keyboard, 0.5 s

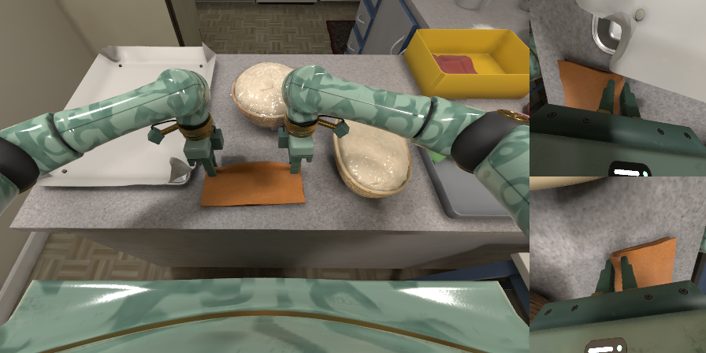R 74 481 307, 0 99 -15, 3 -15 -99, 13. L -132 481 299, 6 99 -16, -3 16 99, 12. Base. Head 0 60. Camera 498, 0 87 50, 100 0 0

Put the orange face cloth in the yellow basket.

R> r10 s2 i2 x8 L> a1 r10 s1 i2 x8
